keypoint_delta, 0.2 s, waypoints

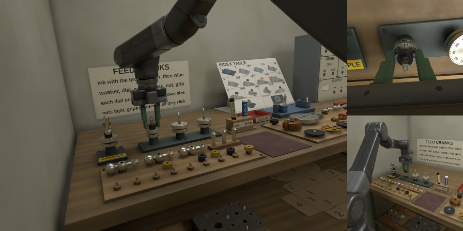R -89 187 707, 0 100 0, 93 0 37, 32. Camera 1129, -2 22 97, 100 8 0

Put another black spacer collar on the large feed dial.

R501489500494499498504499502
